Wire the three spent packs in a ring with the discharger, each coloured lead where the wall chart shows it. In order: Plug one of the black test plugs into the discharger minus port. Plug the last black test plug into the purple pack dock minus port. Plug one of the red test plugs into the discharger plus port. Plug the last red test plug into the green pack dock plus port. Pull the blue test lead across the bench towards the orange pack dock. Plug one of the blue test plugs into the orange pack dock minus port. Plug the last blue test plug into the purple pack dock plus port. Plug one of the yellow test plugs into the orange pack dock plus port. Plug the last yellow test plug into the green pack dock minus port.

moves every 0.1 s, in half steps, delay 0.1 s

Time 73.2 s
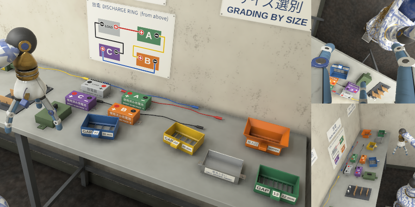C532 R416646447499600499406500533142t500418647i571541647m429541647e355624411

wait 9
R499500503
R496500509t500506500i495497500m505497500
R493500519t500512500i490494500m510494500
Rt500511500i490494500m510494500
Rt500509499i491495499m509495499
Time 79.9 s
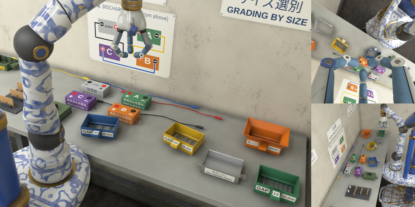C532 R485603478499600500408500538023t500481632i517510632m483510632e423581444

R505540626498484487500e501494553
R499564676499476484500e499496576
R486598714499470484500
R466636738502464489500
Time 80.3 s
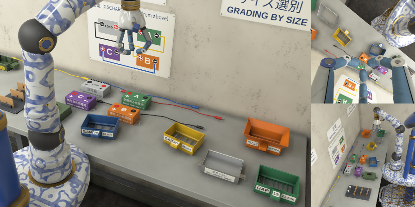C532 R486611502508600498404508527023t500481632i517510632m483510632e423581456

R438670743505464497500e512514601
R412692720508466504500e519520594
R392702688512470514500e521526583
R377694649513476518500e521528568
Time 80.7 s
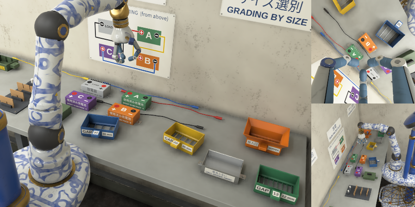C532 R476640546511599500401511504023t500481632i517510632m483510632e425584481

R381664605512484521500e522524548
R399626568511488519500e518518529
R430582539508494514500e514508510
R463540521506498508500
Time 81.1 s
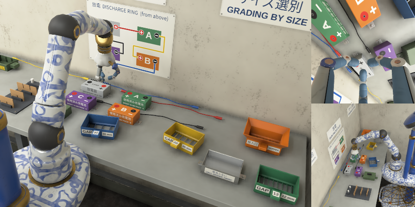C532 R450678573498600507401498489023t500481632i517510632m483510632e429592498

hold
R498504504
hold
hold
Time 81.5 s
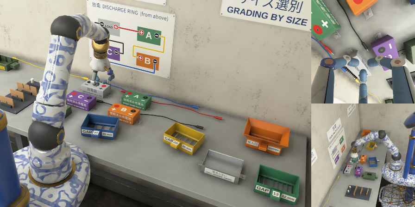C532 R443686576493599510401494487023t500481632i517510632m483510632e429593500

hold
hold
R499504506
hold
R499504506
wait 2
R500520503500494500500
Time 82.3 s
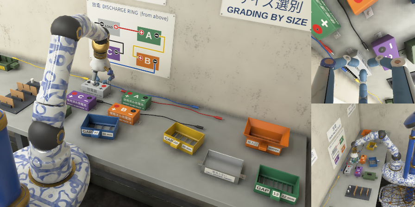C532 R443686577493599510401494487023t500481632i517510632m483510632e429593500

R500538503502488499500
R500554503502482499500
R500562500503480498500
R500556500503482498500
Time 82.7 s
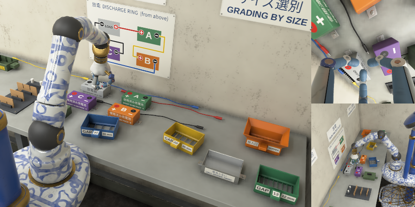C532 R443693577492599510402494479023t500481632i517510632m483510632e431595502

R500542500502486499500
R500522503
R500510503500498500500
hold
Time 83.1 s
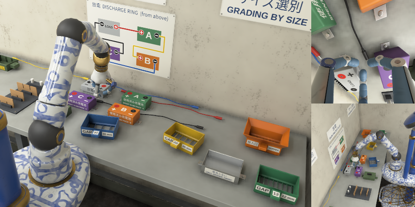C532 R443701576492599511405496469023t500481632i517510632m483510632e433597504

hold
hold
R498518504498500501500
R498534504496500501500
